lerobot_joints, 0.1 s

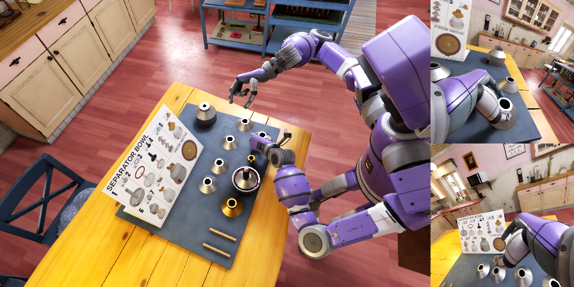R joints 85 74 -44 131 61 -64 107, 493 -194 1227, 39 68 -62, 87 -50 0, 26, tips 15 18 124, 15 75 126, 7 44 74, -10 40 66. L joints 67 15 -76 106 31 -45 86, 389 -218 974, -26 -72 -65, -94 34 0, 21, tips 15 -21 124, 15 -70 126, 6 -44 68, -10 -41 60. Torso joints 483. Base. Camera 536 397 1874, 6 -55 -84, -100 2 -8
{"right_j1.pos": 84.5, "right_j2.pos": 74.2, "right_j3.pos": -43.7, "right_j4.pos": 131.2, "right_j5.pos": 61.5, "right_j6.pos": -63.8, "right_j7.pos": 106.6, "right_grip.pos": 27, "right_thumb_x.pos": 15.3, "right_thumb_y.pos": 18.5, "right_thumb_z.pos": 124.2, "right_index_x.pos": 15.3, "right_index_y.pos": 74.6, "right_index_z.pos": 125.5, "right_middle_x.pos": 6.6, "right_middle_y.pos": 43.6, "right_middle_z.pos": 74.4, "right_ring_x.pos": -9.8, "right_ring_y.pos": 40.3, "right_ring_z.pos": 65.8, "left_j1.pos": 67.1, "left_j2.pos": 15.0, "left_j3.pos": -75.5, "left_j4.pos": 105.7, "left_j5.pos": 31.3, "left_j6.pos": -44.8, "left_j7.pos": 85.6, "left_grip.pos": 21, "left_thumb_x.pos": 15.0, "left_thumb_y.pos": -21.0, "left_thumb_z.pos": 124.2, "left_index_x.pos": 15.1, "left_index_y.pos": -69.5, "left_index_z.pos": 125.6, "left_middle_x.pos": 6.5, "left_middle_y.pos": -43.7, "left_middle_z.pos": 67.9, "left_ring_x.pos": -10.1, "left_ring_y.pos": -41.0, "left_ring_z.pos": 60.5, "t1.pos": 482.7, "forward.pos": 0.0, "left.pos": 0.0, "turn_left.pos": 0.0}

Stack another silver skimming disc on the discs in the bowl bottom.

{"right_j1.pos": 84.5, "right_j2.pos": 74.2, "right_j3.pos": -43.7, "right_j4.pos": 131.2, "right_j5.pos": 61.4, "right_j6.pos": -63.9, "right_j7.pos": 106.6, "right_grip.pos": 27, "right_thumb_x.pos": 15.4, "right_thumb_y.pos": 18.2, "right_thumb_z.pos": 124.2, "right_index_x.pos": 15.4, "right_index_y.pos": 74.6, "right_index_z.pos": 125.5, "right_middle_x.pos": 6.6, "right_middle_y.pos": 43.7, "right_middle_z.pos": 73.7, "right_ring_x.pos": -9.8, "right_ring_y.pos": 40.5, "right_ring_z.pos": 65.1, "left_j1.pos": 68.7, "left_j2.pos": 16.7, "left_j3.pos": -74.6, "left_j4.pos": 107.6, "left_j5.pos": 33.7, "left_j6.pos": -45.6, "left_j7.pos": 85.2, "left_grip.pos": 6, "left_thumb_x.pos": 15.6, "left_thumb_y.pos": -29.3, "left_thumb_z.pos": 123.3, "left_index_x.pos": 15.8, "left_index_y.pos": -61.7, "left_index_z.pos": 123.7, "left_middle_x.pos": 6.4, "left_middle_y.pos": -43.7, "left_middle_z.pos": 67.3, "left_ring_x.pos": -10.1, "left_ring_y.pos": -41.4, "left_ring_z.pos": 59.2, "t1.pos": 482.7, "forward.pos": 0.0, "left.pos": 0.0, "turn_left.pos": 0.0}
